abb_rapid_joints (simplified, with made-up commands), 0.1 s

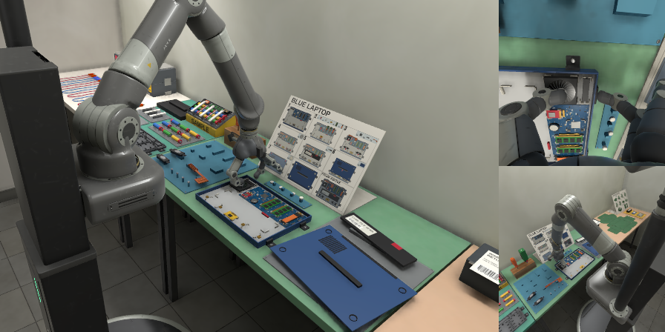R joints -25 42 -18 113 20 29 -22, 557 82 23, 6 -1 -100, 100 4 6, 50, tips 0 -38 158, 30 125 157, 0 36 163, -30 125 157. Torso joints 784. Base. Camera -224 -868 737, 56 68 -47, 79 -61 5
MoveAbsJ [-25.3,42.2,-18.3,113.5,19.8,29.1,-22.2], v10, fine, tool0;
g_MoveTo 50.2;
Set_thumb [0.0,-37.7,158.4];
Set_index [30.3,125.1,156.5];
Set_middle [0.0,35.8,162.8];
Set_ring [-30.3,124.8,156.9];
Set_torso [784.3];
Set_base [0.0,0.0,0.0];

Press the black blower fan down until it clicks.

MoveAbsJ [-24.7,43.4,-17.6,113.2,20.7,27.7,-22.2], v50, fine, tool0;
g_MoveTo 50.8;
Set_thumb [0.0,-38.7,161.7];
Set_index [30.3,125.1,156.6];
Set_middle [0.0,35.2,162.7];
Set_ring [-30.3,124.4,157.2];
Set_base [0.1,0.0,0.0];
